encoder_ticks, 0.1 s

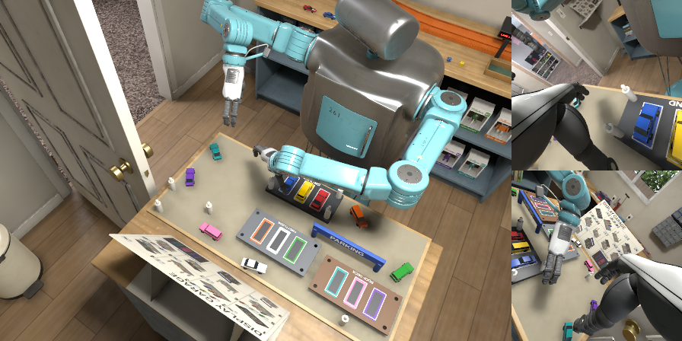R joints 128 76 -89 133 95 -76 35, 403 -250 1111, 0 0 -100, 90 44 0, 80, tips 15 0 124, 21 94 125, 4 94 125. L joints 99 9 -93 83 117 -61 -48, 429 -86 960, 0 0 -100, 41 91 0, 96, tips 15 36 107, 21 -130 107, 4 -130 108. Torso joints 268. Base. Camera 1009 279 1910, -48 -35 -81, -62 79 2
3505,2914,1040,3561,3131,1188,2441,80,15,0,124,21,94,125,4,94,125,3178,2154,995,2992,3380,1358,1499,96,15,36,107,21,-130,107,4,-130,108,268,0,0,2048

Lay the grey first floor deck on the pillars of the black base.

3505,2913,1040,3561,3131,1188,2441,80,15,-1,124,21,94,125,4,94,125,3180,2159,992,2999,3377,1366,1511,96,15,36,107,21,-130,107,4,-130,108,268,0,0,2048
